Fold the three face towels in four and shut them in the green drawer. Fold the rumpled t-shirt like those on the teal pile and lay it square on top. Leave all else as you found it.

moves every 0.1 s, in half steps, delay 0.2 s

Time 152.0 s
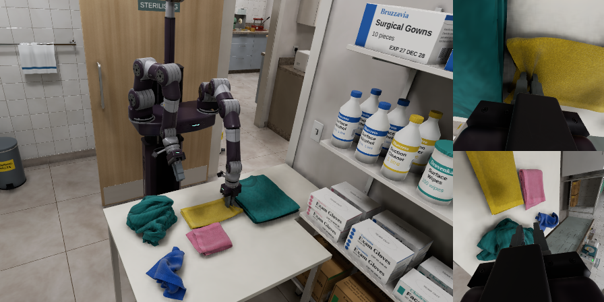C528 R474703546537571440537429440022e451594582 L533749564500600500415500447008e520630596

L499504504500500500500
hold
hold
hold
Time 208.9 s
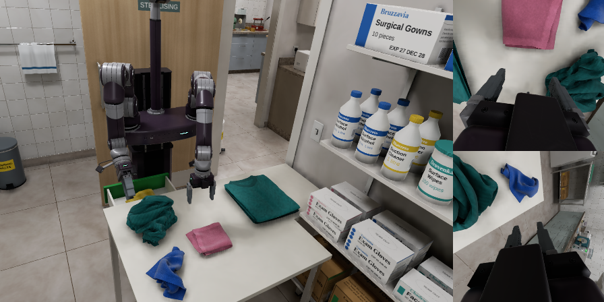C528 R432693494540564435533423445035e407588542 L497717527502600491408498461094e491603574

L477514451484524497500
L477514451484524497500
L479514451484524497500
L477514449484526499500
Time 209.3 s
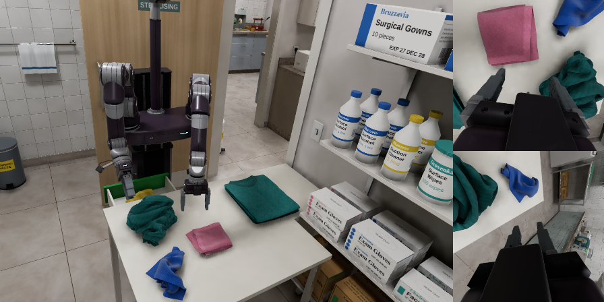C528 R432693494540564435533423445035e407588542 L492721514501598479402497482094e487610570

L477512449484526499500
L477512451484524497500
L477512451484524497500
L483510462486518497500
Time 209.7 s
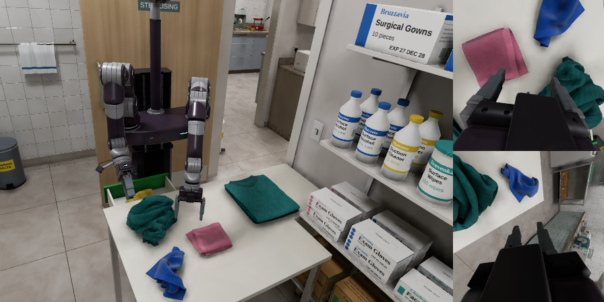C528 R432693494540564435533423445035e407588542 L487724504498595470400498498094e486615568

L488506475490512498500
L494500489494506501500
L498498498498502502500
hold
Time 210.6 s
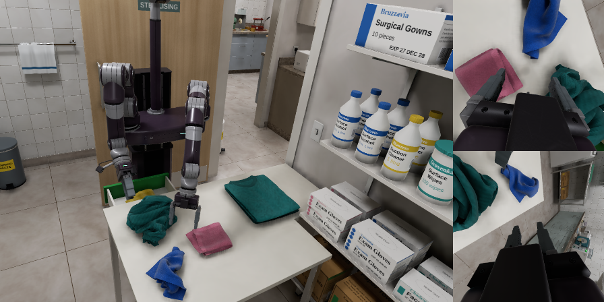C528 R432694494540564435533423445035e407589541 L483726496496593463401500511094e484622566

R502526502e500530500 L502496502e501508506
R502530502e500532498 Le501508506
R500530502e500532498 L502498502e501508506
R499524504e500526502 Le501510506
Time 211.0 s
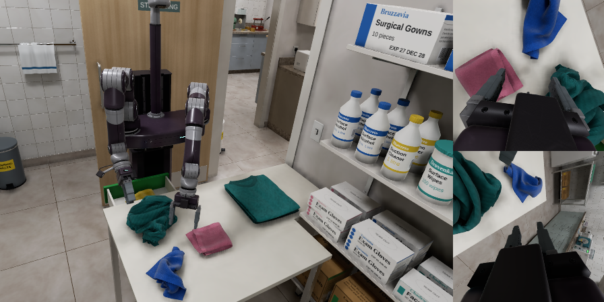C528 R432701494540564435533423445035e407595541 L483726496496593463401500511094e484623567

R501516504e501520504 Le501508504
hold
hold
hold
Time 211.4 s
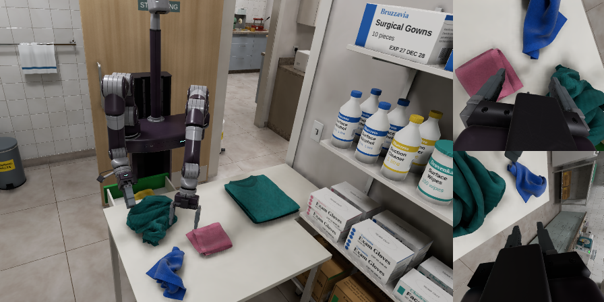C528 R432705494540564435533423445035e407599542 L484726496496593463401500511094e484624568

R500500502 L500500502
hold
hold
R498500500500502500500
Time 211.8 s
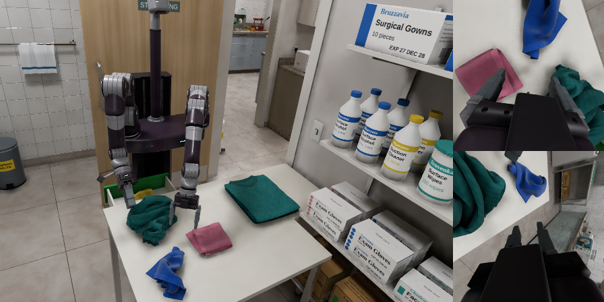C528 R432705494540564435533423445035e407600542 L483726496496593463401500511094e484624568

R493508484504506503500
R483518462509512508500
R475528440514520511500
R469534425521530510500
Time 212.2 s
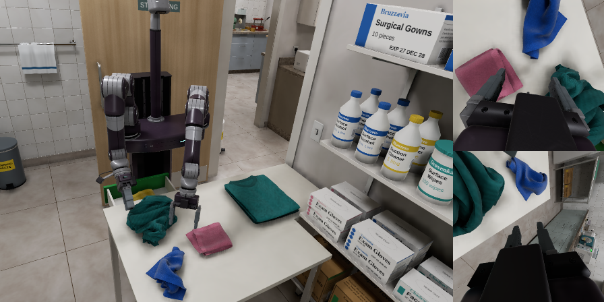C528 R430707491537566435533425442035e407600541 L483726496496593463401500511094e484624568

R468536419525538509500
R477532418529542506500
R490528423535544498500e518534467
R510522435538546491500
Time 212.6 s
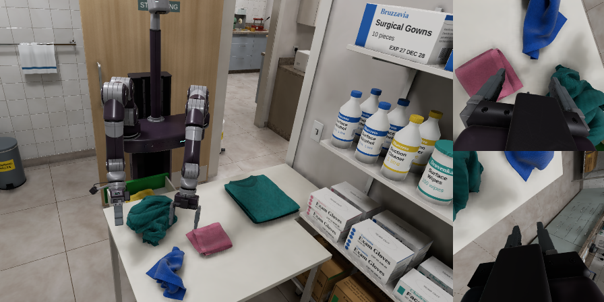C528 R424716472515580442518440422035e410606532 L483726496496593463401500511094e484624568

R534514447540544483500
R554504459539538477500
R570496473538530472500
R581486483534522470500
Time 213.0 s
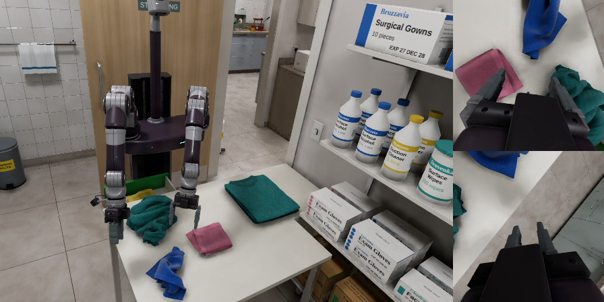C528 R428720460510592462489463408035e413612527 L483726496496593463401500511094e484625569

R577480492530514471500
R567476498525510474500
R550478503518506481500
R530486504510502488500
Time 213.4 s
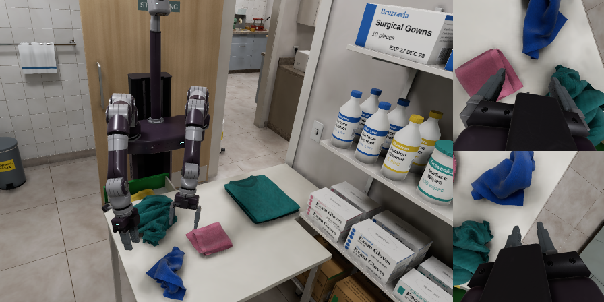C528 R446716456527595485469494405035e417621520 L483726496496593463401500511094e484625569

R511492504
hold
hold
hold
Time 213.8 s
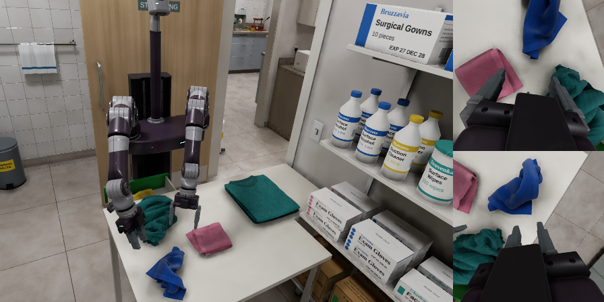C528 R450715457532594489468500405035e418622519 L483726496496593463401500511094e484625569

R504508501500500500528
R506520499
R507530497
R509538496
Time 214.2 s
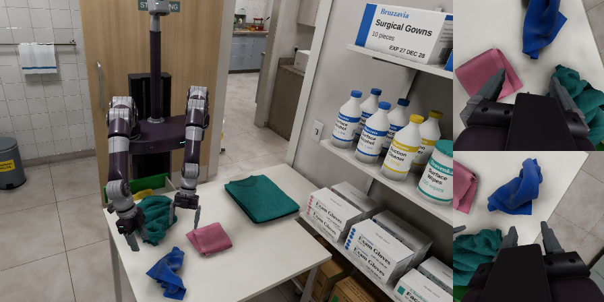C528 R451716456532594490468500405063e418623519 L483726496496593463401500511094e484625569

R511540496
R509540496
R509538496498500500500
R509538496
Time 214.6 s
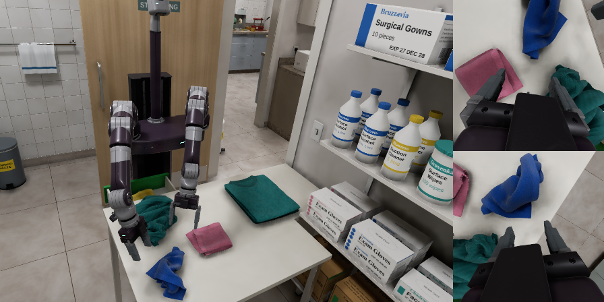C528 R453725455532594490468501405063e419630517 L483726496496593463401500511094e484625569

R509530498
R506520499
hold
R500500502
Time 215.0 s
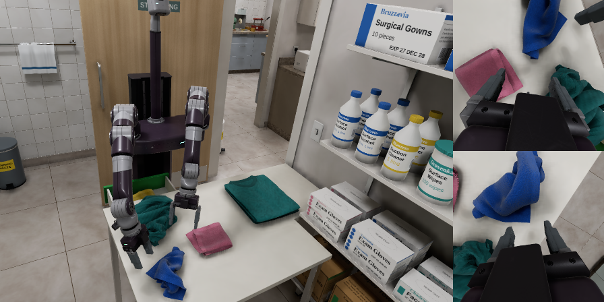C528 R455733453532594489468500405063e420639515 L483726496496593463401500511094e484625569

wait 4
R502496502
hold
R502496502
hold
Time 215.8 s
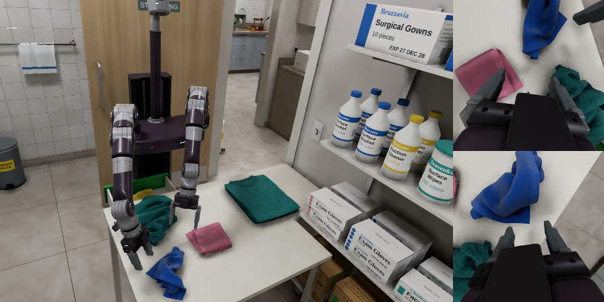C528 R455733453532594489468500405063e421640515 L483726496496593463401500511094e484625569

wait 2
R503504505500498500500
R509514506500496500500
R513524505498494498500
R515530505498492498500
R515532505500492498500
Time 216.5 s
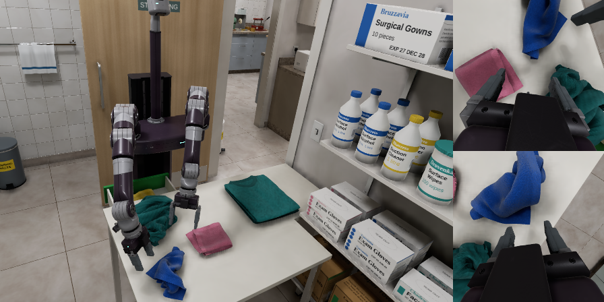C528 R456736453533594490470500405063e421644515 L483726496496593463401500511094e484625569

R515528505498494498500
R513522505498494500500
R509516504
hold
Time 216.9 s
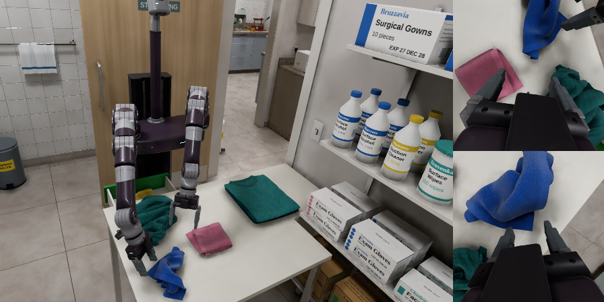C528 R459742454535593491475500403063e422650515 L483726496496593463401500511094e484625569

hold
hold
hold
R499498504
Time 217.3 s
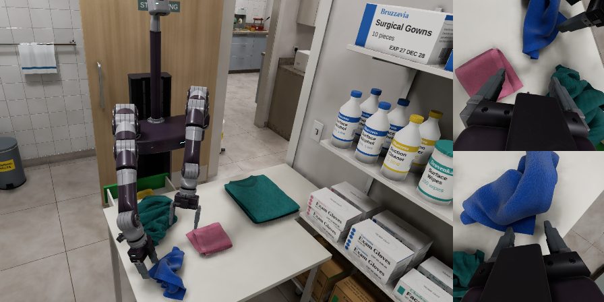C528 R460745454535593492477500403063e423653515 L483726496496593463401500511094e484625569

R501502504
R501506504
R500508502
R500508502
R499508504500500498500
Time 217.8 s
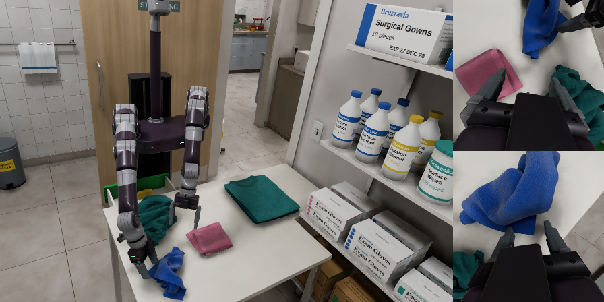C528 R460746454535593492477500403063e423655515 L483726496496593463401500511094e484625569

R501508504
R501508504
R500508502
R500508502
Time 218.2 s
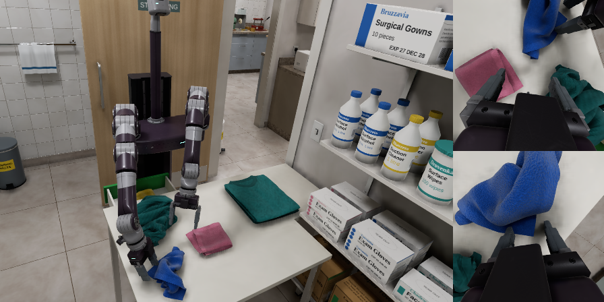C528 R460748454535593492477501403063e423657515 L483726496496593463401500511094e484625569

R499498504
hold
hold
hold
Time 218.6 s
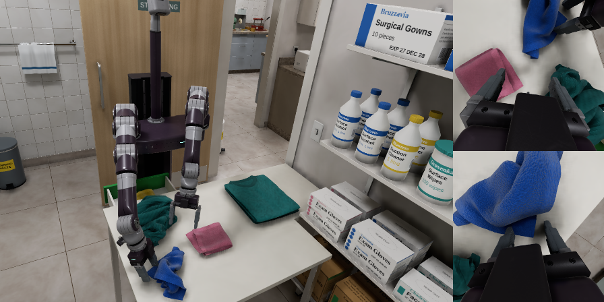C528 R460749454535593492477500403063e423658515 L483726496496593463401500511094e484625569

hold
hold
R502498502500500500460
R499498504498498500460
R499498504498498500460
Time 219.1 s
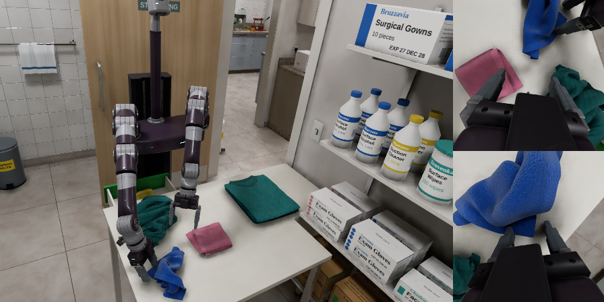C528 R460749454535593492477501403063e423658515 L483726496496593463401500511094e484625569

hold
hold
R502498502500500502490
R502498502500500502490
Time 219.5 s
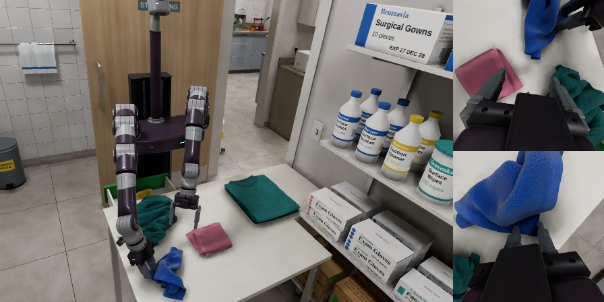C528 R460749454536593492477500403024e422658515 L483726496496593463401500511094e484625569

R502498502500500500490
R502500502500500500491
R500500502498502500492
R499500504498500500493
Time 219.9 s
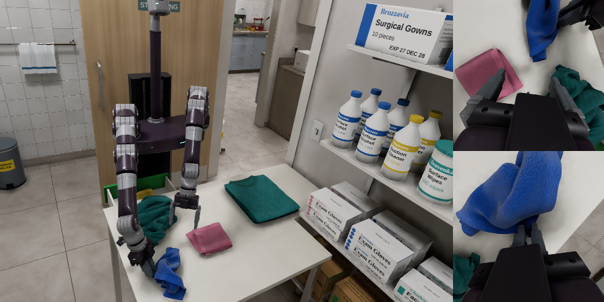C528 R460749454535593492477500403014e423658515 L483726496496593463401500511094e484625569

R501500504500500500500
R501500504
R501502504
hold
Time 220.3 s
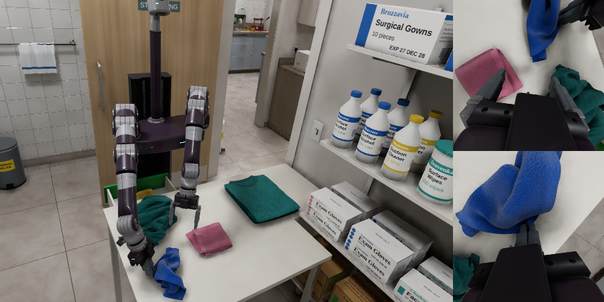C528 R460749453535593492477500403006e423658515 L483726496496593463401500511094e484625569

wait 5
R499500506
hold
R501502504
hold
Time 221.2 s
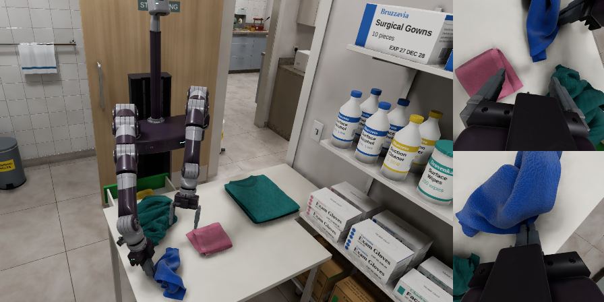C528 R460749454535593491477500403006e423658515 L483726496496593463401500511094e484625569

hold
hold
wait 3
R499500506
hold
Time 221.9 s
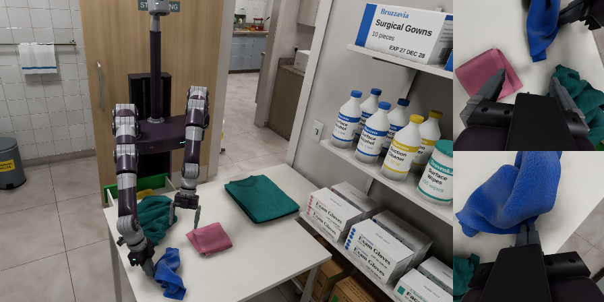C528 R460749453535593491477500403006e423658515 L483726496496593463401500511094e484625569

R501502504
hold
hold
hold
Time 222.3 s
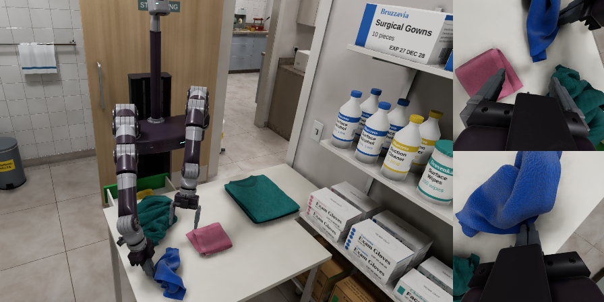C528 R460749453535593491477500403006e423658515 L483726496496593463401500511094e484625569

hold
R499500506
hold
R501502504
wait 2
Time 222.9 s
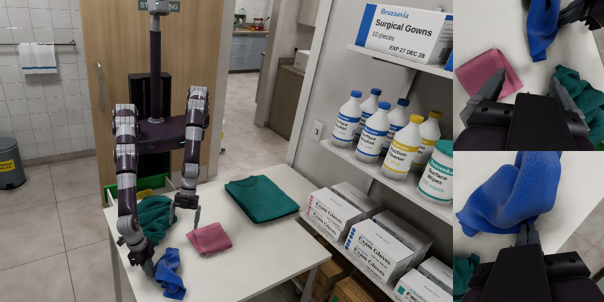C528 R460749453535593491477500403006e423658515 L483726496496593463401500511094e484625569

R499500506
hold
R501502504
hold
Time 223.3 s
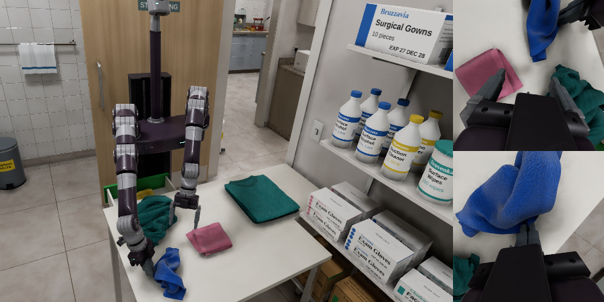C528 R460749454535593491477500403006e423658515 L483726496496593463401500511094e484625569

hold
hold
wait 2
R499500506
hold
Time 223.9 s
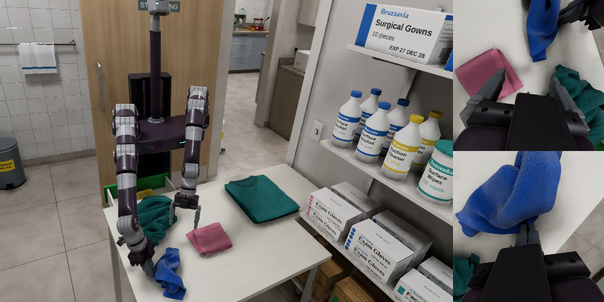C528 R460749453535593491477500403006e423658515 L483726496496593463401500511094e484625569

R501502504
hold
hold
hold
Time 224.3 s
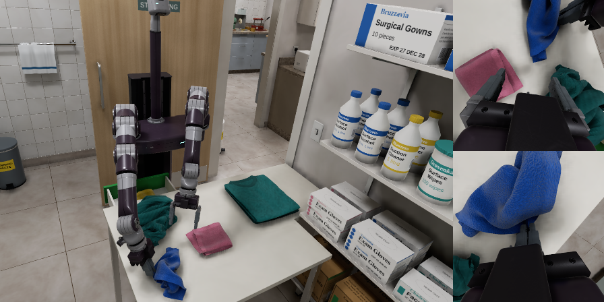C528 R460749453535593491477500403006e423658515 L483726496496593463401500511094e484625569

hold
hold
R499500506
hold
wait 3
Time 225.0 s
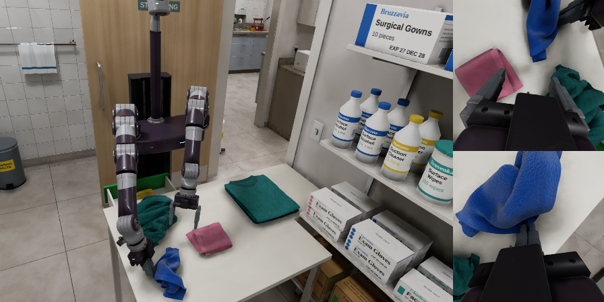C528 R460749453535593491477500403006e423658515 L483726496496593463401500511094e484625569

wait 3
R499490504 L504496509498502500500
R499476504 L510494514498504500500
R499458504 L514492523498504500500
R499448504500500500495 L516488525498506502500
R497444504 L515490527498508502500
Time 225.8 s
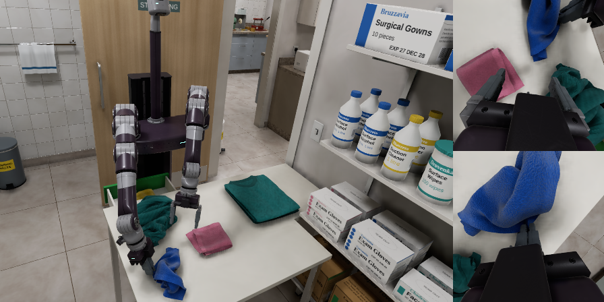C528 R460747453535593492477500403006e423656515 L484726497495592462401500513094e484624569

R497446504 L516490525496506499500
R500446502502502502500 L512492521496504499500
R499446504 L509494518498504502500
R501448506500502500500 L509494516
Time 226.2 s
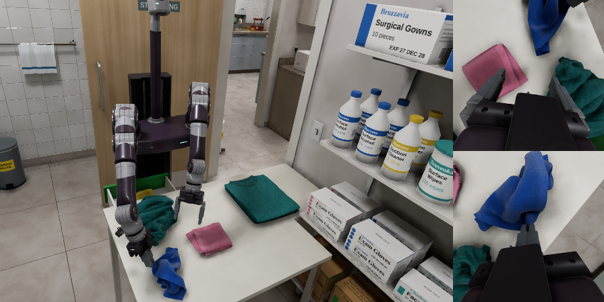C528 R460734454535593491476500403004e422642515 L488723503493591460402500517094e487620574

R501446506500504500500 L509494516500502500500
R503446507500504500500 L507494516498504500500
R503446505 L506496513
R503448507500502500500 L506496511
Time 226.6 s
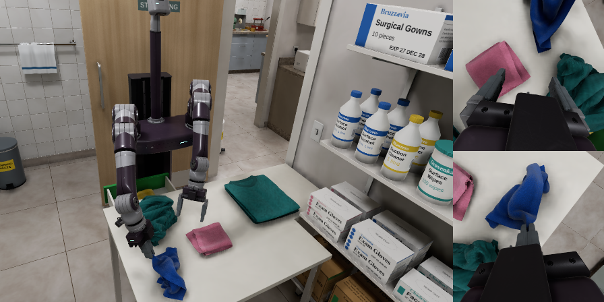C528 R460723454535593491474500403004e422632517 L490722506492591459402500520094e489619577

R503446507500504500500 L506494511498502500500
R505446507500504500500 L506494511
R505446507500504500500 L506496513498502502500
R505446507500504500500 L508496514
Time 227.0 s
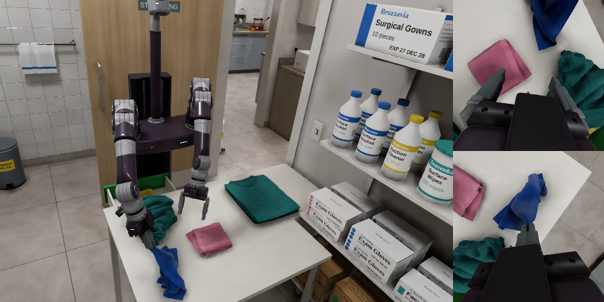C528 R460712455535593490472500404004e422624519 L491722508491590458402500521094e490618579

R503450507500504500500 L506494511500502500500
R503458507 L504496509500502500500
R501470504500502500500 L503496507
L503498505498502500500
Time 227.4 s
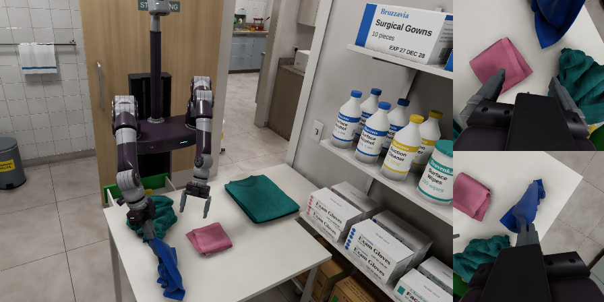C528 R461702456534593489469500405004e422618522 L492721509490590458403500522094e490618580

R500494502
hold
L499498504
R501498504
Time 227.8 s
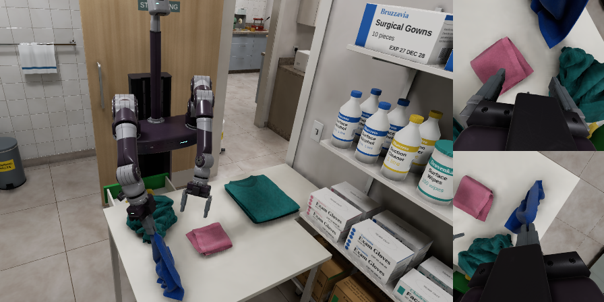C528 R461699456534593489469500405004e422616522 L493721510490590457403500524094e491618581

hold
hold
hold
R500498502500502500500
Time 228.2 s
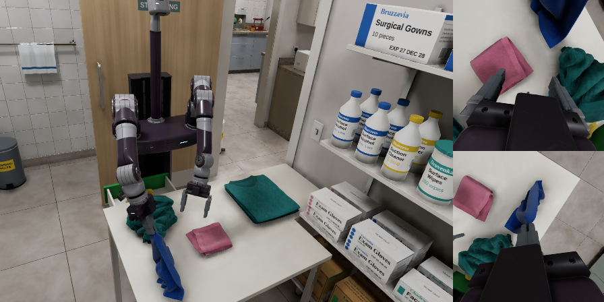C528 R461699456534593489469500405004e422616523 L493721510490590457403500524094e491618582

L500498502500500500460
L493502495502500500460
L480506486502500500477
L466510473502500500500
L458514464504500499500
